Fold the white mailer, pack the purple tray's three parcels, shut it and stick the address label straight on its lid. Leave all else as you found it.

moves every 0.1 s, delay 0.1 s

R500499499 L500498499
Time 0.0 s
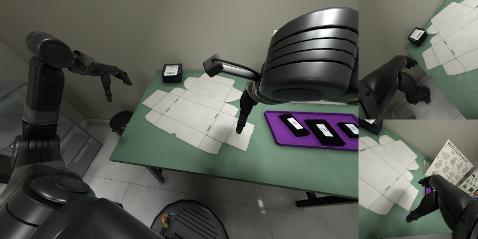C550 R541567308500600500544500590096t515488623i521606624m504606625r487607622l472604602e604524255 L432573355500600500456500410096t515512623i521394624m504394625r487393622l472396602e384578292 E526541

R500497498 L500496498
R500492498e498495499 L500491498e499493498
R500484497501500500500e498488496 L500485498501500500500e499486497
R500478497e497481494 L500478498e498478495
R500475497e496477493 L500475497e497473495
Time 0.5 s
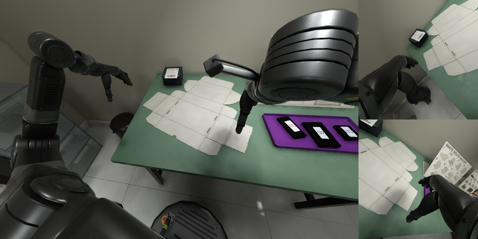C550 R542567310500600501544499590096t515488623i521606624m504606625r487607622l472604602e604525256 L433573357500600500456501410096t515512623i521394624m504394625r487393622l472396602e385579293 E526541

R501471499e495475493 L501470498e496467496
R501471499e496475493 L501470499e496467496
R501474499e496476494 L501473500e496469495
R501475499e496475494 L501474499e497471495
R501476499e496476494 L501476499e497473495
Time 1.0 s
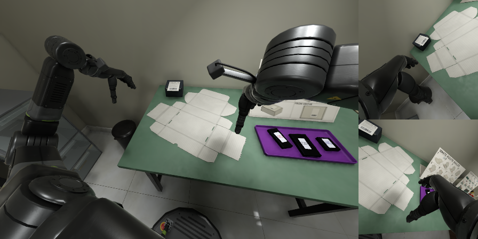C546 R546568317500600501544500590096t515488623i521606624m504606625r487607622l472604602e606528259 L437574364500600500456500410096t515512623i521394624m504394625r487393622l472396602e387577299 E526541

R500476499e496476495 L500475499e498474496
R501477499e496477496 L500476499e498474496
R501475500e496476496 L501474500e498472496
R501476499e497476496 L501476500e498472496
R501476499e497476496 L501475499e498473497
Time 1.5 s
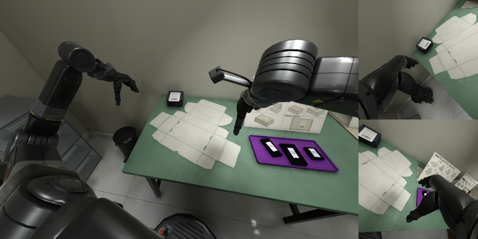C544 R549569323500600501545499589096t515488623i521606624m504606625r487607622l472604602e608529261 L440575370500600501456501410096t515512623i521394624m504394625r487393622l472396602e388576303 E526541

R501478499e497477497 L501477499e499475497
R501477500e497477498 L501476499e499475498
R501477500e497477498 L501477500e499475498
R501478499e497478499 L502478500e499475498
R501480499e498479499 L502479499e499476498
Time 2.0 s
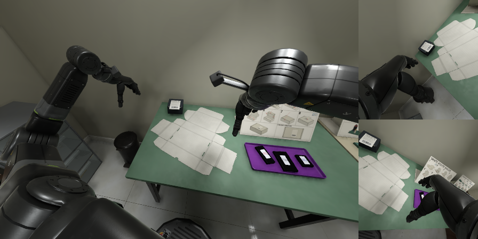C542 R551571326500600501545499590096t515488623i521606624m504606625r487607622l472604602e608530263 L442577374500600500456500410096t515512623i521394624m504394625r487393622l472396602e389575305 E526541

R501482499e499481500 L501481499500500500500e499479497
R501488499e499486500 L501487499e499484497
R501494499 Le499491498
hold
hold
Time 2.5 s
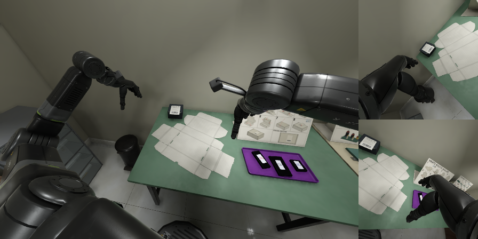C541 R552574328500600501545500590096t515488623i521606624m504606625r487607622l472604602e609531264 L443580375500600500456500410096t515512623i521394624m504394625r487393622l472396602e389575305 E526541

R500497499500500500500
hold
hold
R501499498 E495502
E474510
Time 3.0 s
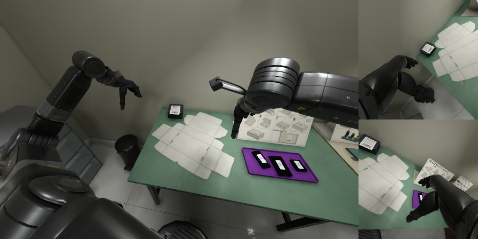C542 R551573328500600500544500590096t515488623i521606624m504606625r487607622l472604602e609531264 L443579375500600500456500410096t515512623i521394624m504394625r487393622l472396602e389575305 E526541

E444522
E417533
E408537
E423531
E452519
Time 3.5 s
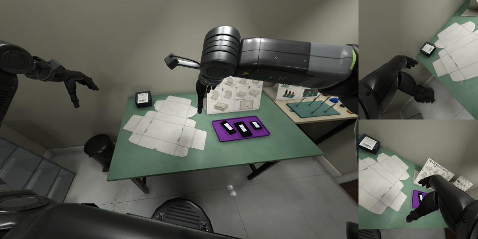C548 R521571340500600500517500599096t515488623i521606624m504606625r487607622l472604602e595528295 L404577354500600500483500401096t515512623i521394624m504394625r487393622l472396602e372572272 E510548

hold
hold
hold
hold
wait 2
B500502500
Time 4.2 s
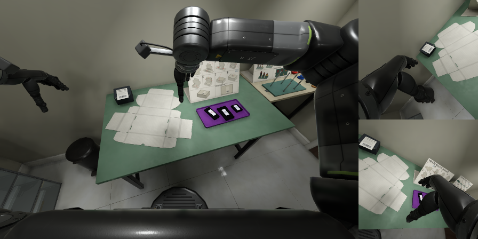C552 R503570342500600500500500600096t515488623i521606624m504606625r487607622l472604602e583527310 L385576337500600500500500400096t515512623i521394624m504394625r487393622l472396602e367571251 E500552

B502509500
B504520501
L497500500 B506533502
B507542502
B509547502
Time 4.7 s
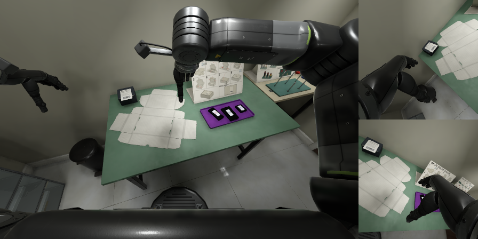C552 R502570342499600500500500600096t515488623i521606624m504606625r487607622l472604602e582527310 L383575337499600501500501400096t515512623i521394624m504394625r487393622l472396602e367571250 E500552

B509548502
R503499500 B508545502
B507538502
B505528501
B503515500
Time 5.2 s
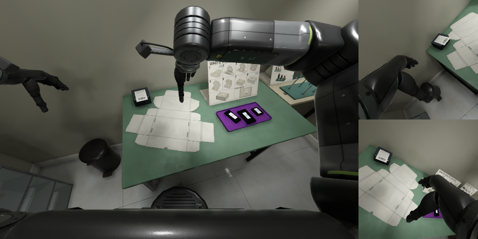C552 R504570342500600500500500600096t515488623i521606624m504606625r487607622l472604602e586527310 L385576337500600500500500400096t515512623i521394624m504394625r487393622l472396602e370571250 E500552

hold
hold
hold
hold
hold
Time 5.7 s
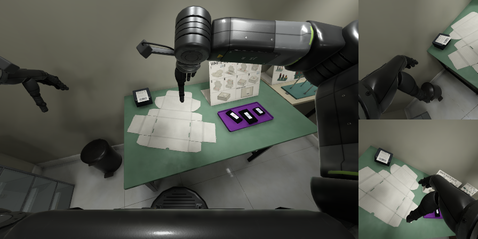C552 R503570343499600500500500600096t515488623i521606624m504606625r487607622l472604602e582527310 L385575337500600500500500400096t515512623i521394624m504394625r487393622l472396602e366571251 E500552

hold
hold
hold
hold
hold
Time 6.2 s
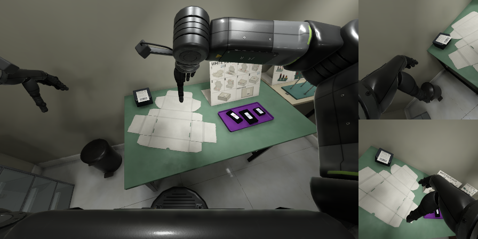C552 R503570342500600500500500600096t515488623i521606624m504606625r487607622l472604602e583527310 L385576337500600500500500400096t515512623i521394624m504394625r487393622l472396602e367571250 E500552

hold
hold
R499501498499500502500
R497504495496500505500
R493507491493500508500
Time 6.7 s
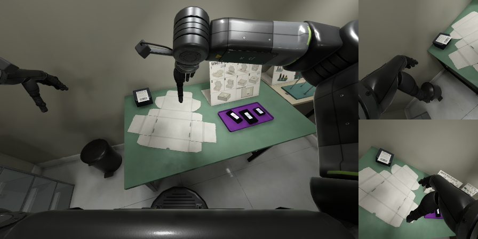C552 R502570342498600499500501600096t515488623i521606624m504606625r487607622l472604602e583527310 L384576337500600500500500400096t515512623i521394624m504394625r487393622l472396602e367571250 E500552

R489509488489500511500
R485510484486501515500e504513502
R481510481483502519500e505517502
R478508477479503522500e507522502
R476505474475505525500e508528502
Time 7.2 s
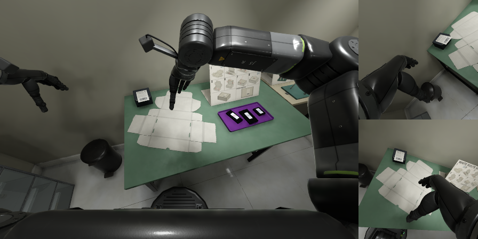C552 R493575334474594477499523597096t515488623i521606624m504606625r487607622l472604602e585534311 L384576337500600500500500400096t515512623i521394624m504394625r487393622l472396602e367571250 E500552

R475499473472507528500e510528500
R474492474469509530500e511533499
R476483477465511532500e512535497
R479474482460513534500e512539495
R484465491456516536500e514540492
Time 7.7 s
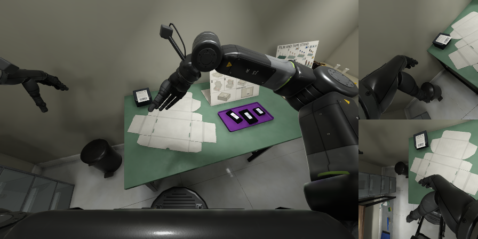C552 R479570320430547446488567573096t515488623i521606624m504606625r487607622l472604602e590549311 L384576337500600500500500400096t515512623i521394624m504394625r487393622l472396602e367571250 E500552

R492459502453518537500e514542489
R503454516449520537500e516544485
R515454532444522537500e516545481
R526460546442523537500e515543479
R533470555441522536500e512539479
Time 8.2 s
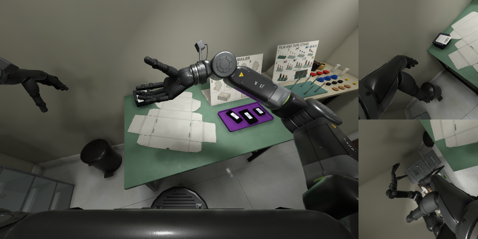C552 R478545329415454476450586511096t515488623i521606624m504606625r487607622l472604602e597570305 L384576337500600500500500400096t515512623i521394624m504394625r487393622l472396602e367571250 E500552

R532481556443520534500e506532483
R524489552445517531500
R515496545447513529500
R508503538449511528500
R504511532451510527500
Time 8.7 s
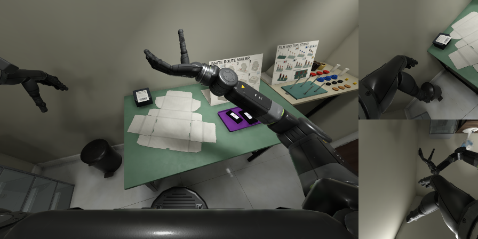C552 R491538358454433559411534469096t515488623i521606624m504606625r487607622l472604602e599583299 L384576337500600500500500400096t515512623i521394624m504394625r487393622l472396602e367571250 E500552

R503519528451509527500e483511504
R502527523452508526500e483510504
R502534518453509526500e483509504
R501541511454510525500e483509504
R502546506453511524500e484508503
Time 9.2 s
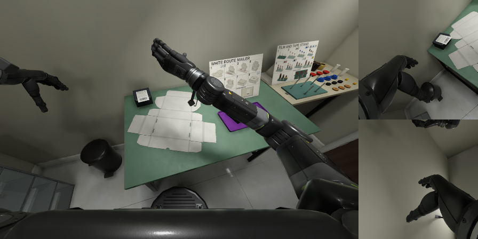C552 R493553372487490599407467485096t515488623i521606624m504606625r487607622l472604602e591589300 L384576337500600500500500400096t515512623i521394624m504394625r487393622l472396602e367571250 E500552

R504550500454512522500e486506503
R511554497454514518500e493502502
R522555496456514513500e502497501
R532546496461512507500e512491499
R537536496467510504500e519487498
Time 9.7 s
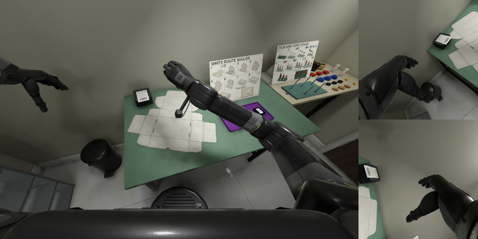C552 R499582372500562579425449541096t515488623i521606624m504606625r487607622l472604602e588591301 L384576337500600500500500400096t515512623i521394624m504394625r487393622l472396602e367571251 E500552

R537527495472508502500e521485498
R535522493475506501500e521485497
R532517490477505501500e520486496
R531513488478505502500e519486495
R529510486480504502500e518487494
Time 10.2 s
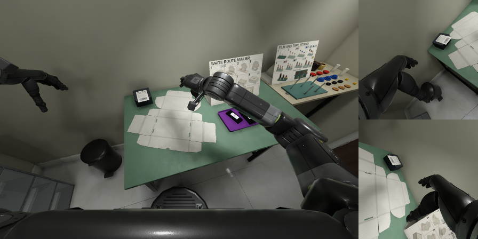C552 R516596367505591542433472568096t515488623i521606624m504606625r487607622l472604602e598584299 L384575337500600500500500400096t515512623i521394624m504394625r487393622l472396602e367571250 E500552

R525506486482504502500e517488494
R522505486484503502500e513490495
R520503486485503502500e512491495
R517500487487502502500e511492495
R514499488489502502500e509492496
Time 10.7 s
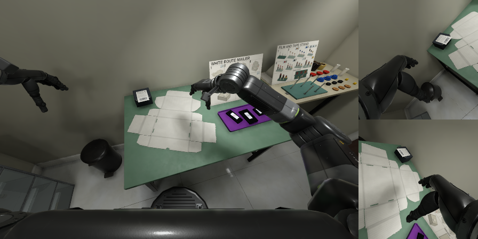C552 R527600359503599514438491578096t515488623i521606624m504606625r487607622l472604602e605579296 L384576337500600500500500400096t515512623i521394624m504394625r487393622l472396602e367571250 E500552

R511499489491502502500e508494496
R509499491493501502500
R507498493495501501500
R506499496497501500500
R504499498498500500500
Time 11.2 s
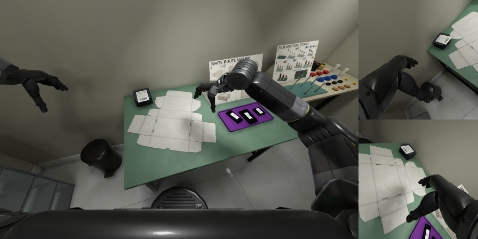C552 R532600354500600501440499580096t515488623i521606624m504606625r487607622l472604602e609576294 L384576337500600500500500400096t515512623i521394624m504394625r487393622l472396602e367571250 E500552

R502499499
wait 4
R502499499
hold
hold
R501499499
hold
hold
R501499499 Lm500501500
Li498500500m500515500r500508501l500501501
Li496500500m500547485r500538496l502520507
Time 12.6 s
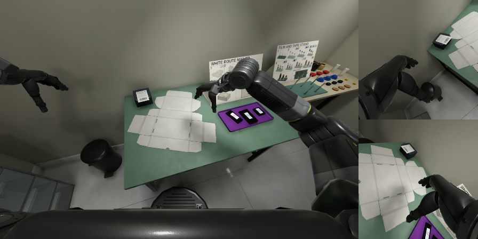C552 R532600354500600500440500580096t515488623i521606624m504606625r487607622l472604602e609576294 L384576337500600500500500400096t515512623i521394624m504394625r487393622l472396602e367571250 E500552

Li495500500m501555465r502563471l505552498
Lm502542453r502554450l507563471
Li498500500m502518464r502527451l505542452
Lr501505473l502513461
Ll500499482
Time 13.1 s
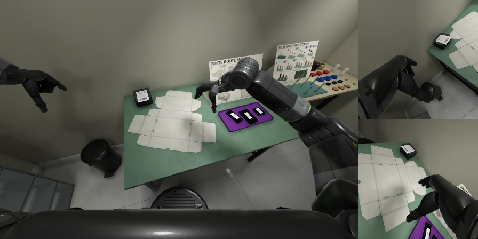C552 R532600354500600500440500580096t515488623i521606624m504606625r487607622l472604602e609576294 L384576337500600500500500400072t515512623i516396624m505454585r489459584l478457589e367571250 E500552

Lr501500498
Rm500499500 Lr500500498l501500498
Ri498500500m500485500r500492501l500498501
Ri496500500m500453485r500462496l502480507
Ri495500500m501445465r502437471l505448498
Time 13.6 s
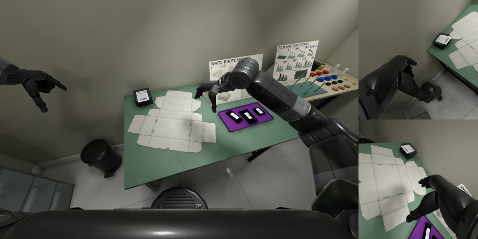C552 R532600354500600500440500580096t515488623i520606624m504597625r487602622l472603603e609576294 L384576337500600500500500400072t515512623i516395624m506457575r490460566l479461560e367571250 E500552

Rm502458453r502446450l507438471
Ri498500500m502482464r502473451l505458452
Rr501495473l502487461
Rl500500484
Rr500501497l501500498
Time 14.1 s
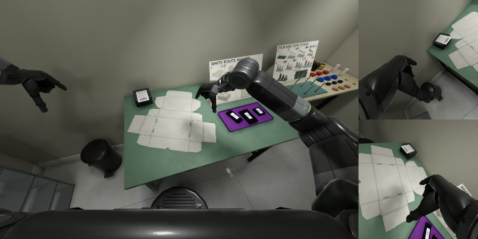C552 R532600354500600500440500580072t515488623i516605624m506544575r490540568l478539563e609576294 L384576337500600500500500400072t515512623i516395624m506457575r490460566l479461560e367571250 E500552

R502509505501502500500t500505501i500495501l501500498 L509506505500502500500t500495501i500505501
R504526516503505500500t500511501i500489501 L523519517501506500500t500489501i500511501
R506542525504507500500t500512501i500489501r500500499 L534530526502510501500t500488501i500511501
R507549530505508501500t500511500i500488496 L538534530503511501500t500489500i499512496
R507551531506508500500t500510494i500487487l500500499 L538534530503511501500t500490494i500513487
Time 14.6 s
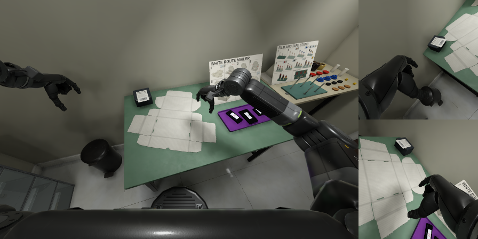C552 R534611361501600503445497584055t515499624i516594625m506544575r490541566l479539560e608580293 L393584344499600502490501400055t515501624i516406625m506457575r490460566l479461560e369575255 E500552

R507551530506508500500t500512487i500486483 L538535530503511500500t500488487i501514483
R507551529506508500500t501511483i501489487e487520498 L537534529503511500500t500489483i501511487
R507550528506508500500t500509487i500497494 L536533528503511500500t500491487i500503494
R507548524505507500500i500498499 L537533528503511501500t500495494i500502499
R508545517t499500501i500498500 L537534528503511501500t499500501i500502500
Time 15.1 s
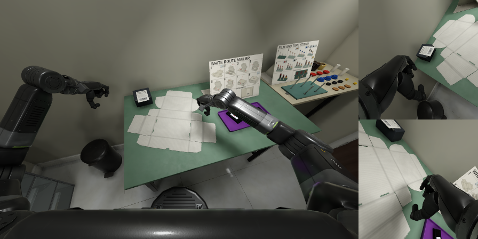C552 R537637376502599512457490590029t516516607i516577608m506544575r490540566l479539560e602591292 L411602359500600506471505404029t516484607i516423608m506457575r490460566l479461560e378587267 E500552

R509541510502502500500t500503500i501494499m500500498r500500499l500500499 L537534528503511500500t501497500i501506499m500500498r500499498l500500499
R508536506t501501500i500499500m500500499r500500501l501500500 L537533528503511500500t501498499i500501500m500500499r500499500l499500500
R507526503t501502498i500501500r500500501 L537534529503511501500t501498498i500499500l500500501
R503513501m500500501r500500501 L537534529503511501500m500500501r500500501l500500501
L536534529503511500500l501500500
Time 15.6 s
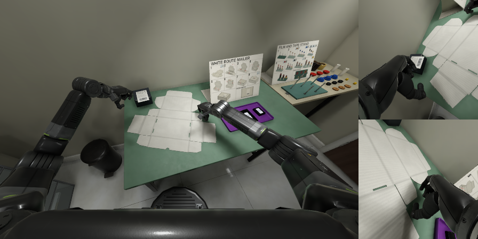C552 R540655381502599514460488591026t516519607i516574608m506543574r490540566l479539560e596598290 L430620374500600509453508412025t516481607i516426608m506457574r490459566l478461560e391597278 E500552

L537534529503511500500
L535534528503510500500
L533535527503509501500
L524537523502508501500
L512538517
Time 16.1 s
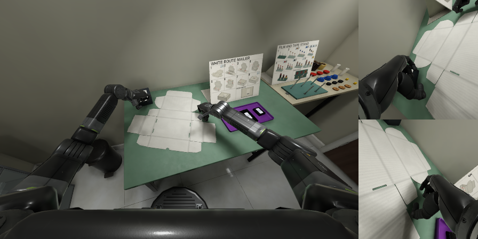C552 R540655381502599514460488591026t517519606i516575608m506544574r490540566l479539560e596598290 L447638389502599513438511422026t516481606i516425608m506457574r490460566l479461560e408601290 E500552

L501536511501502500500
L496535507
L495526504
L497513502
hold
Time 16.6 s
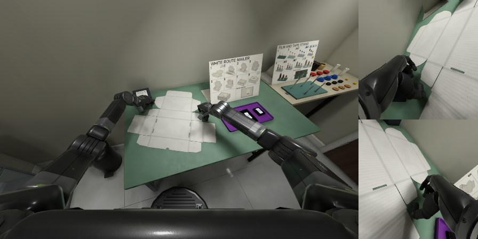C552 R540655381502599514460488591026t517519606i516575608m506544574r490540566l479539560e596598290 L449652394502599514435512425026t516481606i516425608m506457574r490460566l479461559e418602295 E500552

hold
hold
hold
Ll500499501
R498500502 Lr500499501
hold
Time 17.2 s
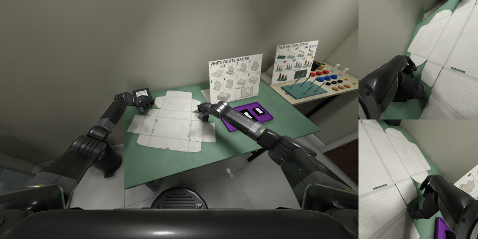C552 R540655381502599514460488591026t517519606i516575608m506544574r490540566l479539560e595598291 L448653395501599517435513425026t516481606i516425608m506457574r490460565l479461559e418602295 E500552

Ll500499502
Lr500500501
hold
Lr500500501
R499502501 L498510499
R499508501 L497516499r500499501
R499513501 L497521498l500500502
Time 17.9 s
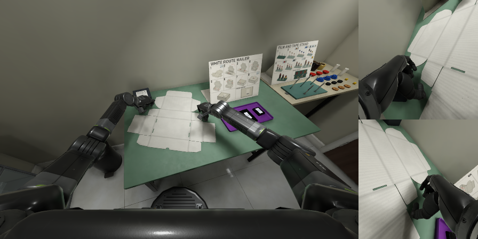C552 R539655382502599514460488591026t517519606i516575608m506544574r490540566l479539560e595598291 L448653395501598517435514425026t516481606i516425608m506457574r490460566l479461559e417602295 E500552

R499514502 L497525498
R499513503 L497529498
R499511503 L497531497
R499509504 L496533497l501499502
L496532496
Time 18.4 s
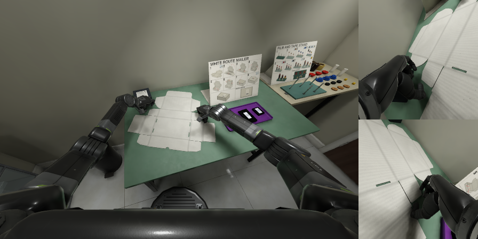C552 R539660383502599514460487591026t517519606i516575608m506544574r490540566l479539560e592601293 L448653398500598522436517425026t516481606i516425608m506457574r490460566l478461559e418603297 E500552

R499504504
hold
hold
R497500502 L497528494
R496496501 L498524492
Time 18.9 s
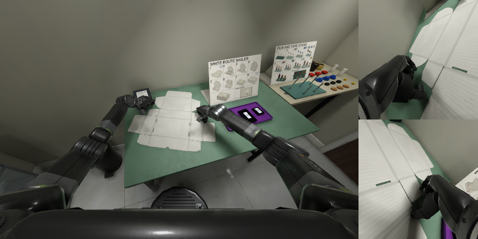C551 R539661384502599514460488591026t517518606i516575608m506544574r490540566l479539560e592601294 L448654399499597524436518426026t516481606i516425608m506457574r490460566l479462559e418603297 E500552

R496493500t500500501 L499521490488500497500l501498503
R498492497500499500500 L501518486
R501495493500497500500 L504518477490498497500r500500499
R504497489500496500500 L507518469491497497500
R506499487500495500500t500500499 L507511468494496497500r500501499l502500498
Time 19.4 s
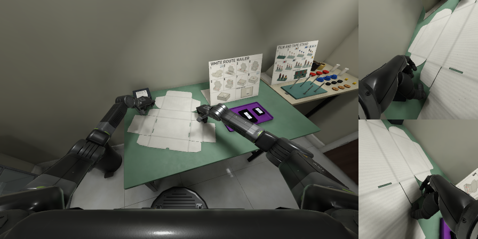C552 R539658380502599514458488590026t516518607i516575608m506544574r490540566l479539560e595600290 L450655392500598519437515424026t516481606i516425608m506457574r490459567l478460562e416606291 E500552

R508498486500495500500 L507496471498495498500l500501498
R509499485500495500500 L508497468499495499500l500501498
R508499486500495501500e515493494 L508498470499495500500
R508500487500495501500 L507499473499496500500
R507499489500495500500 L506499476
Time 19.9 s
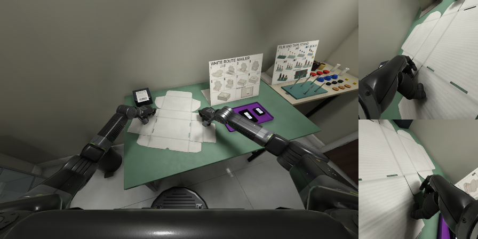C552 R542658373500599514451488586026t516518606i516575608m506544574r490540566l479539560e602598285 L453658376500599515444512418026t516481606i516425608m506457574r490460566l479461560e411613278 E500552

R504499493499490500500 L504499485499505499500
R502499498498485501500 L501499494499512498500
R502498501498483502500 L499499500498517498500
R501498501499482502500 L499499501498518498500
R501498501499482502500 L499498501499518498500
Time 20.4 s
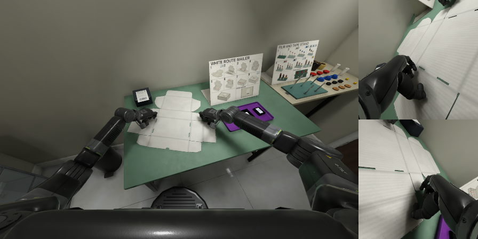C552 R544658370497599512435488575026t516518606i516575608m506544574r490540566l479539560e607592286 L455658370504599512435512425026t516481606i516425608m506457574r490460566l479461560e407612276 E500552

R501498501499482502500 L499497500499518498500
R500497501499482502500 L499497500499518498500
R500497501499481502500 L499498501498519498500
R499498501498481502500 L499499501499519498500
R500498500499483502500 L500498501499517498500
